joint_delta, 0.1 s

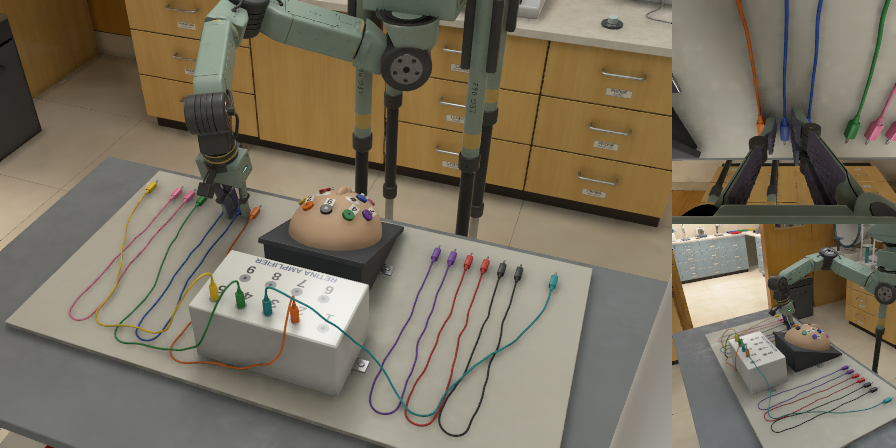R joints 71 111 -96 96 -65 94 23, 654 -201 34, -23 0 -97, -1 -100 0, 18. Torso joints 619. Base. Camera 1649 409 896, -73 -30 -62, -37 93 -2

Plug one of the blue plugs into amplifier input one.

R500499499501499498500482 B500500500
